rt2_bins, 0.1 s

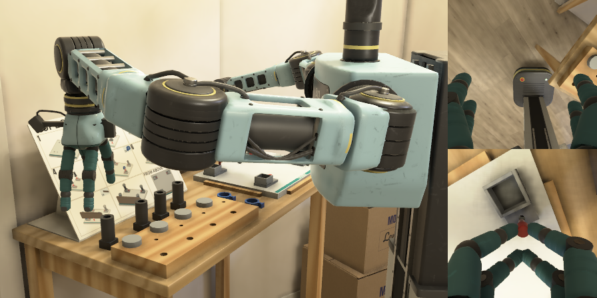R 331 -680 34, 0 0 -100, 57 -82 0, 8, tips 18 -11 130, 19 13 130, -19 5 130, -19 -5 130. L 513 122 208, 0 0 -100, 0 -100 0, 112, tips 19 66 131, 19 -66 131, -19 -66 131, -19 66 131. Base. Camera 238 944 512, 6 -96 -27, -100 -6 0

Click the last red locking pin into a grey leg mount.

0 129 128 126 128 128 128 255 128 128 128 128 128 128 128 128 128 128 128 128 128 128 128 128 128 128 0 128 128 128 128 128 128 128 128 128 128 128 128 128 128 128
